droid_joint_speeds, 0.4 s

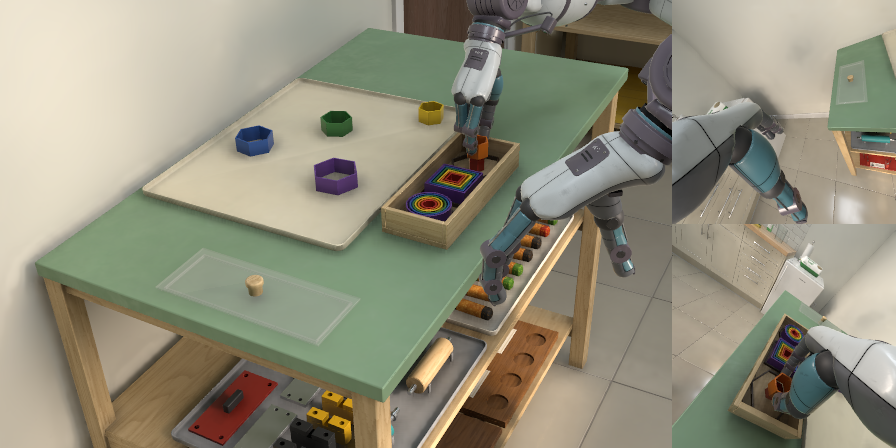R joints 125 68 -77 122 106 -64 -18, 612 -195 73, 0 0 -100, 33 94 0, 17, tips 21 31 153, 23 83 155, 9 56 79. L joints 122 95 -40 135 90 -102 57, 469 442 256, 0 0 -100, -94 -35 0, 119, tips 22 14 152, 30 -130 154, 6 -130 154. Torso joints 268. Base. Camera 492 1254 843, 22 -81 -54, -97 -22 -6

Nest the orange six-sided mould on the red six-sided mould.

[-0.04, 0.00, -0.01, 0.01, -0.03, 0.03, -0.01, 0.98, 0.000, 0.000, 0.000, 0.000, 0.000, 0.000, 0.000, 0.000, 0.000, 0.00, 0.00, 0.00, 0.00, 0.00, 0.00, 0.00, 0.00, 0.000, 0.000, 0.000, 0.000, 0.000, 0.000, 0.000, 0.000, 0.000, 0.000, 0.000, 0.000, 0.000]
